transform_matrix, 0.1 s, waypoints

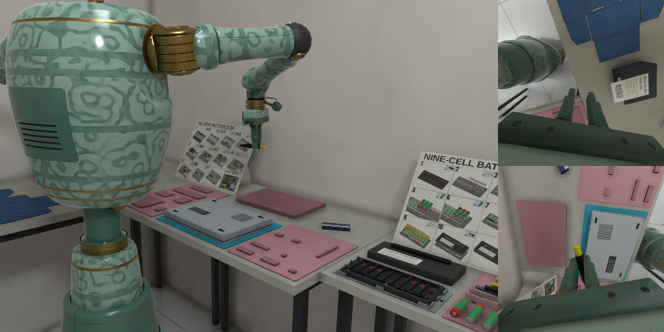R 461 -254 258, 1 -2 -100, -100 0 -1, 12. L 266 380 199, 0 0 -100, 77 64 0, 22. Base. Camera -819 -829 506, 88 41 -22, 43 -90 1
right matrix: 0.000 -1.000 0.009 0.461 -1.000 -0.001 -0.018 -0.254 0.018 -0.009 -1.000 0.258; gripper: 0.012
left matrix: -0.644 0.765 0.001 0.266 0.765 0.644 0.002 0.380 0.001 0.002 -1.000 0.199; gripper: 0.022
base: 0.000 0.000 0.000

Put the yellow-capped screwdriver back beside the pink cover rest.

right matrix: 0.000 -1.000 0.010 0.460 -1.000 -0.001 -0.019 -0.253 0.019 -0.010 -1.000 0.259; gripper: 0.000
left matrix: -0.644 0.765 0.001 0.264 0.765 0.644 0.002 0.379 0.001 0.002 -1.000 0.198
base: 0.009 -0.002 0.000
